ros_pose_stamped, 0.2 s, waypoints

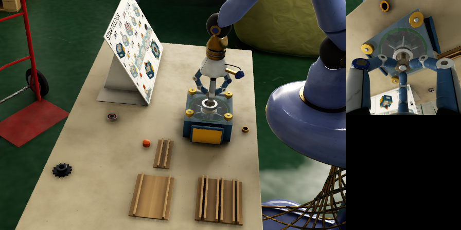R 412 67 126, 1 0 -100, 72 69 0, 28, tips 0 -23 132, 18 11 132, -19 10 132. Base. Camera 186 1270 980, 22 -76 -61, -95 -31 4
pose: {position: {x: 0.4121, y: 0.0673, z: 0.1256}, orientation: {x: 0.393, y: 0.920, z: 0.002, w: 0.002}}
gripper: {position: 0.0275}
thumb: {thumb_x: 0.0000, thumb_y: -0.0228, thumb_z: 0.1320}
index: {index_x: 0.0183, index_y: 0.0108, index_z: 0.1321}
middle: {middle_x: -0.0188, middle_y: 0.0100, middle_z: 0.1323}
base: {forward: 0.0000, left: 0.0000, turn_left: 0.000}

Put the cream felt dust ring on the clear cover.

pose: {position: {x: 0.4113, y: 0.0679, z: 0.1193}, orientation: {x: 0.393, y: 0.920, z: 0.001, w: 0.002}}
gripper: {position: 0.0126}
thumb: {thumb_x: 0.0000, thumb_y: -0.0195, thumb_z: 0.1304}
index: {index_x: 0.0143, index_y: 0.0083, index_z: 0.1301}
middle: {middle_x: -0.0129, middle_y: 0.0079, middle_z: 0.1293}
base: {forward: -0.0001, left: 0.0000, turn_left: 0.000}
